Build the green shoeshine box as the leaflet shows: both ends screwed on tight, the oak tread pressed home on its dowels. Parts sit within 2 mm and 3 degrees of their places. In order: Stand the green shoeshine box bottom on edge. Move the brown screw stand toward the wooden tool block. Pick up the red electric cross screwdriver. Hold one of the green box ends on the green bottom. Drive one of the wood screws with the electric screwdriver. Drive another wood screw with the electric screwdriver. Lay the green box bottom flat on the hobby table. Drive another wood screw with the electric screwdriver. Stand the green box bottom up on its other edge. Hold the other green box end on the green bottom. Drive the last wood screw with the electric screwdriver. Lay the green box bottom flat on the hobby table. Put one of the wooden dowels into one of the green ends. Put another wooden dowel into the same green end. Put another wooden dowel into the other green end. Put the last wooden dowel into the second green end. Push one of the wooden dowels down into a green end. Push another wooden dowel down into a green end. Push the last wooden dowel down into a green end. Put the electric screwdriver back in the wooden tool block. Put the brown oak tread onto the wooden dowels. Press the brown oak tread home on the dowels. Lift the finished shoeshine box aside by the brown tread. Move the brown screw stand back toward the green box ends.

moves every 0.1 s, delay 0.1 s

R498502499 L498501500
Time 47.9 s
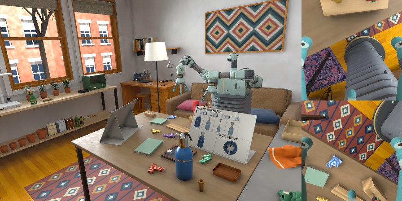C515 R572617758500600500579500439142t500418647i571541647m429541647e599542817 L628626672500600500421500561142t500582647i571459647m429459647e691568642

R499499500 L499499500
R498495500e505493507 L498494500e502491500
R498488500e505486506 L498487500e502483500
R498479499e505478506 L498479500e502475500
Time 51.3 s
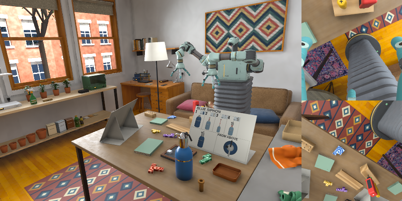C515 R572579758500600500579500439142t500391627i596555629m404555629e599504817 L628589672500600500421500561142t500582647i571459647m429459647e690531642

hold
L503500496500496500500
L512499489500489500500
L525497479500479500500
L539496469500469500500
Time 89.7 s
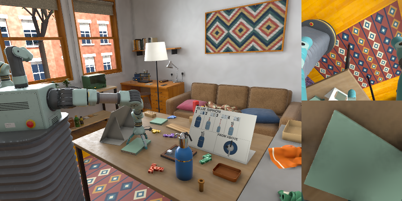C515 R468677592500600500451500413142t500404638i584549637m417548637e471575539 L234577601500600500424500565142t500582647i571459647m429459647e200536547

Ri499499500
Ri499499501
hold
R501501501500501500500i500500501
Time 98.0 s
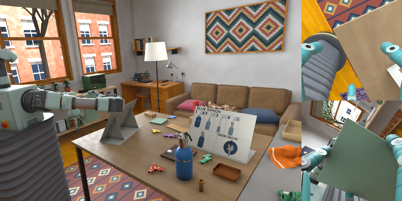C515 R380586603413497549496600500118t500451651i570531648m431533647e440575507 L339644621500600500561500579112t500564646i555468647m445468647e273570618

B512570419
B512572417
B513573416
B514572416
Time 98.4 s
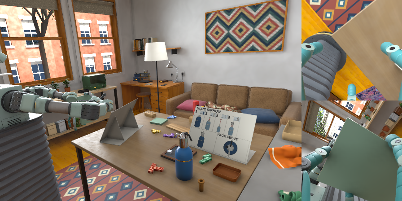C515 R376587595427496568496600501118t500451651i570531648m431533647e410575487 L340645623500600500578500562112t500564646i555468647m445468647e273570636

B513571417
B511570420
B509567423
B509562428
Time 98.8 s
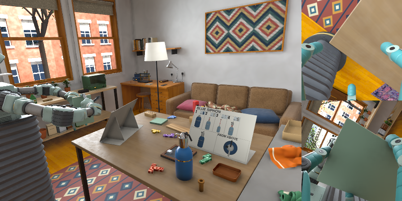C515 R368586589445497583497600502118t500451651i570531648m431533647e377575475 L340644624500600500591500542112t500564646i555468647m445468647e278570653

B508557434
B508551441
Rt501514498 B508545447
Rt501514498 B508538455
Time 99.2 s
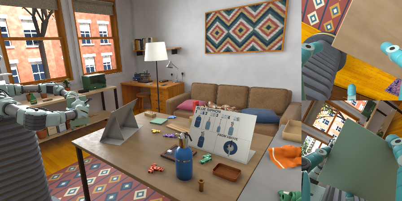C515 R362586583460496592497600503118t500451651i570531648m431533647e351575472 L340643622500600501597500526112t500564646i555468647m445468647e284570664

Rt501514498i419484487 B505531465
Rt501514498 L502503508 B503522476
Rt501514498 B501514485
Rt501514498 B500506493
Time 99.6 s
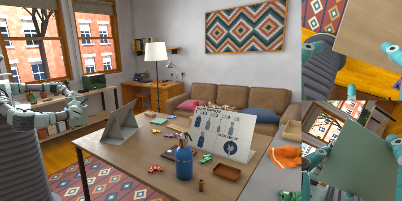C515 R359586585468497595497600502118t500452651i570531648m431533647e340575473 L341644626500600500598500518112t500564646i555468647m445468647e288570670

Rt501514498 B500506495
Rt501514498 B502513492
Rt501514498 B505525485
Rt501514498 B509535478
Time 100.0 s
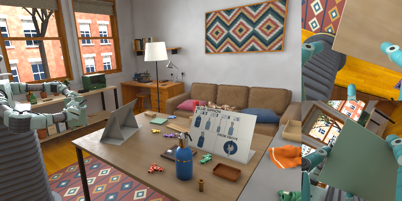C515 R359586584470496595497600503118t500452651i570531648m431533647e336575476 L341644626500600501599500515112t500564646i555468647m445468647e288570674

Rt501514498 B512544472
Rt501514498 B514552467
Rt501514498 B516558463
Rt501514498 B517562459
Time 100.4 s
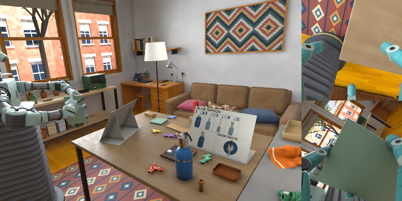C515 R353586595479497598498600503118t500452651i570531648m431533647e322575488 L340644638500600500600500506112t500564646i555468647m445468647e293570690

Rt501514498 B518565457
Rt501514498 B520569458
Rt501514498 B521570459
Rt501514498i419484487 B520568458
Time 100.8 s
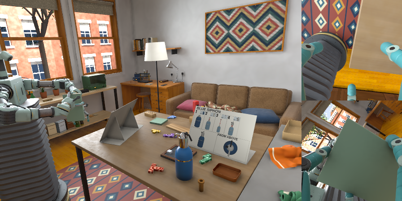C515 R347585608492497600498600503118t500452651i570531648m431533647e305576506 L340643652501600500600499493112t500564646i555468647m445468647e302571707

Rt501514498 B518563458
Rt501514498 B517558460
Rt501514498 B515553463
Rt501514498 B513546468
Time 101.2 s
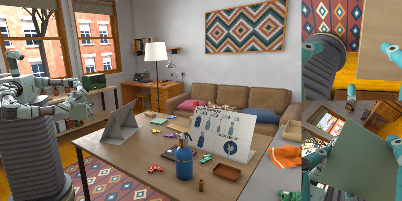C515 R349587617503496600497600504118t500452651i570531648m431533647e290575522 L346644662499600501598501482112t500564646i555468647m445468647e311571723

Rt501514498 B509538476
Rt501514498m578480488 B506529483
Rt501514498 B504519489
Rt501514498 B502508495
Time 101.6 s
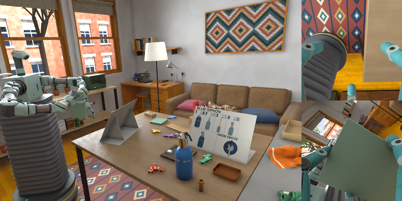C515 R346586626509497600498600503118t500452651i570531648m431533647e284575532 L346644671500600500597500477112t500564646i555468646m445468647e316570733

Rt501514498 B501502498
Rt501514498 B500503497
Rt501514498 B501508495
Rt501514498 B502513493
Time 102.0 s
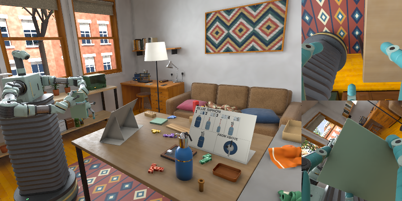C515 R346586624510496599498600504118t500452651i570531648m431533647e283575533 L346643669500600501597500475112t500564646i555468647m445468647e317570734

Rt501514498 B502517491
Rt501514498 B503521488
Rt501514498 B504524485
Rt501514498 B505528483
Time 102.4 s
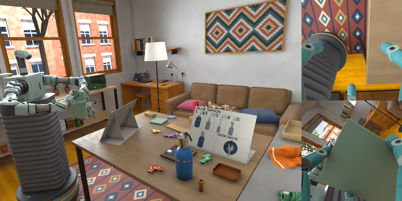C515 R345586631513497599499600504118t500452651i570531648m431533647e279575540 L347644675500600500596500472112t500564646i555468646m445468647e319571739

Rt501514498 B505531481
Rt501514498i418484487 B506535479
Rt501514498 B506538477
Rt501514498 B507542476
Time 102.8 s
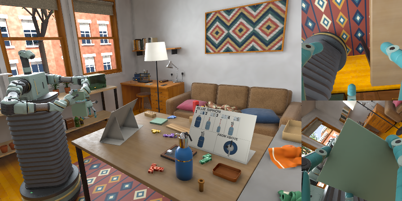C515 R344586637519496598499600504118t500452651i569531648m431533647e272575551 L348644682500600500594500467112t500564646i555468647m445468647e325570748

Rt501514498 B508545474
Rt501514498 B509549471
Rt501514498 B510553469
Rt501514498 B509555468
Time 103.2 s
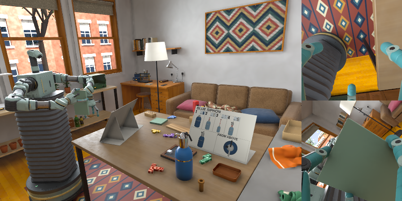C515 R345587648527497596498600504118t500452651i569531648m431533647e263575567 L353645692499600500591501459112t500564646i555468647m445468647e333570758

Rt501514498 B509556466
Rt501514498 B510558464
Rt501514498 B511561463
Rt501514498 B511564462
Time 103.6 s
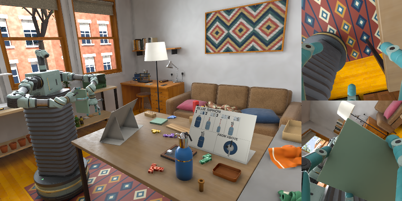C515 R343586659537496593499600504118t500452651i569531648m431533647e254575588 L355644702500600500587500450112t500564646i555468647m445468647e344570771

Rt501514498 B512566461
Rt501514498 B513568459
Rt501514498 B513570458
Rt501514498 B513572457
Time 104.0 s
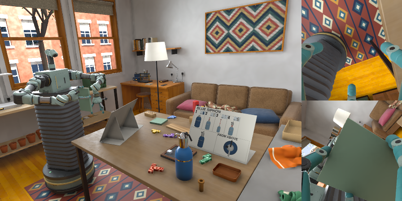C515 R345586675547497588500600504118t500452651i569531648m431533647e248575613 L362644716500600500580500440112t500564646i555468647m445468647e359570785

Rt501514498 B513573456
Rt501514498 B514574456
Rt501514498 B514576455
Rt501514498 B514577454
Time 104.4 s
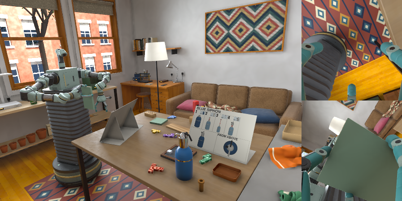C515 R348586690558496581500600504118t500452651i569531648m431533647e245575642 L371644729500600500572500430112t500564646i555468646m445468647e376570797

Rt501514498 B514577454
Rt501514498 B515577454
Rt501514498 B515578453
Rt501514498 B515578453
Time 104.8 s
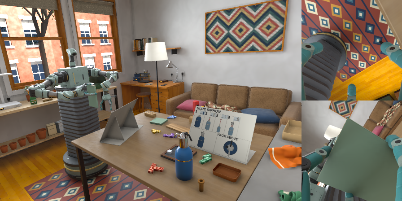C515 R354586706569497572501600504118t500452651i569531648m431533647e245575672 L382644741500600500562500421112t500564646i555468647m445468647e396570808

Rt501514498 B514578453
Rt501514498 B514578454
Rt501514498 B514578454
Rt501514498 B514577454
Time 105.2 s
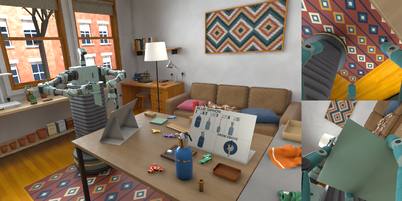C515 R361586719577497564501600504118t500452651i569531648m431533647e248575695 L393644750500600500552500414112t500564646i555468646m445468647e412570814

Rt501514498 B514576454
Rt501514498 B514575455
Rt501514498 B514574456
Rt501514498 B514572457
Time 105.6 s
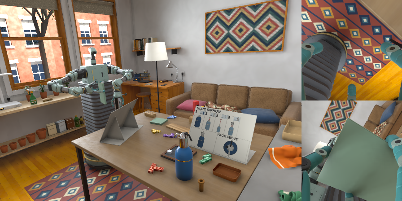C515 R370586732585497553502600504118t500452651i569531648m431533647e255575723 L406644759500600500540500408112t500564646i555468646m445468647e434570820

Rt501514498 B513570458
Rt501514498 B512569459
Rt501514498 B512567460
Rt501514498 B512565461
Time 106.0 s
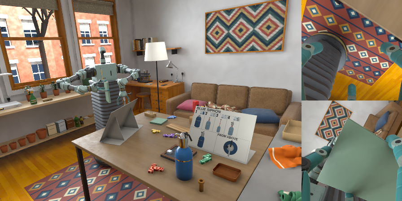C515 R382586744591497541502600503118t500452651i569531648m431533647e268575755 L421644766500600500527500404112t500564646i555468647m445468647e459570823

Rt501514498 B511563463
Rt501514498 B511561464
Rt501514498 B510558465
Rt501514498 B510555467
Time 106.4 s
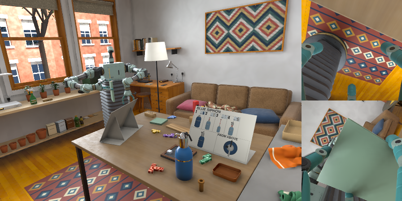C515 R392586753595497531503600503118t500452651i569531648m431533647e279575775 L433644771500600500517500401112t500564646i555468646m445468647e477570823

Rt501514498 B509552469
Rt501514498 B509549471
Rt501514498 B508546472
Rt501514498 B507543474
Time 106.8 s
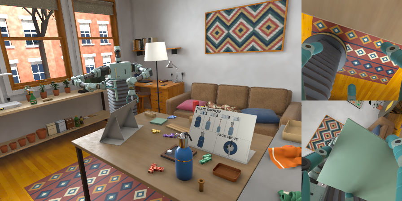C515 R401586759597497523503600503118t500452651i569531648m431533647e291575791 L443644773500600500508500400112t500564646i555468647m445468647e492570821

Rt501514498i418484486 B506540476
Rt501514498 B506537479
Rt501514498 B506533481
Rt501514498 B505529483
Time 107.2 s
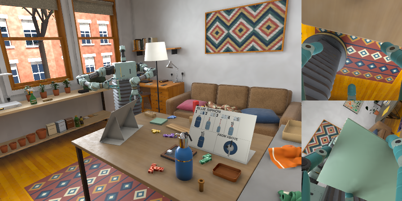C515 R408586763599497516503600503118t500452651i569531648m431533647e300575802 L451644774500600500502500400112t500564646i555468647m445468647e503570819

Rt501514498 B504525484
Rt501514498 B503522487
Rt501514498 B503518489
Rt501514498 B502514492
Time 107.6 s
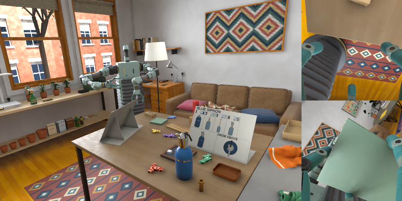C515 R413586766599497512503600502118t500452651i569531648m431533647e306575808 L456644776500600500498500400112t500564646i555468647m445468647e509570818

Rt501514498m579479488 B501510494
Rt501514498 B501506496
Rt501514498 B501503498
Rt501514498 B501506496
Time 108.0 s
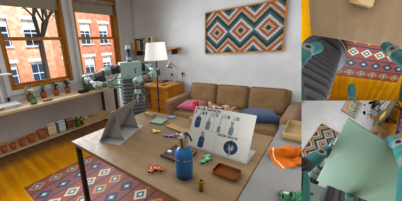C515 R414586767599497511503600502118t500452650i569531648m431533647e308575810 L457644776500600500496500400112t500564646i555468647m445468647e509570817

Rt501514498 B501514491
Rt501514498 B501525484
Rt501514498 B502535478
Rt501514498 B503545472
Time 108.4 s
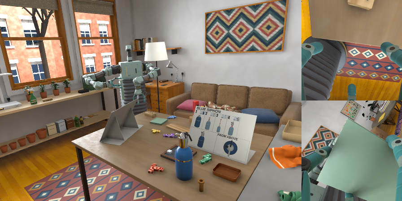C515 R417586769600497507503600502118t500452650i569532648m431533647e314575817 L461644776500600500492500400112t500564646i555468647m445468647e516570815

Rt501514498 B504552468
Rt501514498 B505559463
Rt501514498 B506564460
Rt501514498 B506568457
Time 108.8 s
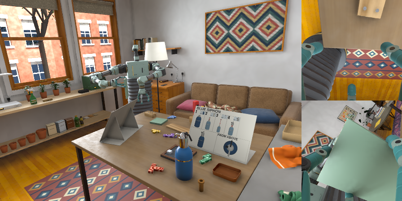C515 R427586776600497497503600502118t500452650i569532648m431533647e330575834 L472644778500600500482500402112t500564646i555468647m445468647e530570811

Rt501514498 B506569456
Rt501514498 B506570455
Rt501514498 B506569456
Rt501514498 B506567458
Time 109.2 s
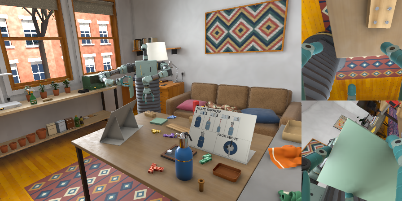C515 R439586782599497485504600501118t500452650i569532648m431533647e346575848 L484644779500600500471500404112t500564646i555468647m445468647e543570806

Rt501514498 B506562461
Rt501514498 B506556464
Rt501514498i418483486 B505549469
Rt501514498 B503541474
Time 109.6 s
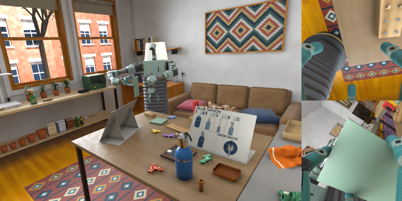C515 R454586786596497473503600501118t500452650i569532648m431533647e371575865 L497644778499600500460500409112t500564646i555468647m445468647e560570797

Rt501514498 B502531481
Rt501514498 B501521487
Rt501514498 B501511493
Rt501514498 B503506493
